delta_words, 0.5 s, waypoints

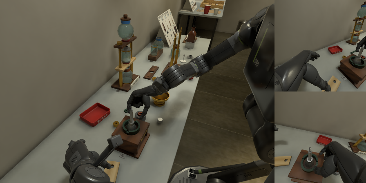R 5 508 552, -25 90 -37, -83 -1 55, 29, tips 15 16 124, 15 77 126, 6 44 74, -10 40 66, -22 38 59. L -124 487 338, 20 83 53, 80 17 -57, 96, tips 15 12 123, 21 -106 124, 4 -106 125, -13 -107 122, -28 -104 102. Base. Camera 650, 1 58 81, 100 -2 0

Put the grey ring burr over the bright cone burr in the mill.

R right 29 down 33 away 102 ccw 6 tipright 1 open 9t500493500i500508500m500500500r500500500l500500500 L right 0 tipaway 0 B500500500
